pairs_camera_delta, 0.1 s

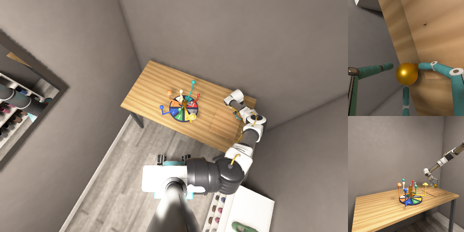R 621 25 1287, 51 61 61, -12 -65 75, 66, tips 0 -40 199, 34 20 199, -34 20 200. Base. Camera 2026, -1 -36 -93

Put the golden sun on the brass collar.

position x=+0 y=-1 z=-1 rotation rx=+1.9 ry=-2.9 rz=+1.1 grip=+1 thumb thumb_x=+0 thumb_y=+0 thumb_z=+0 index index_x=+0 index_y=+0 index_z=+0 middle middle_x=+0 middle_y=+1 middle_z=+0 | base forward=+0 left=+0 turn_left=+0.0
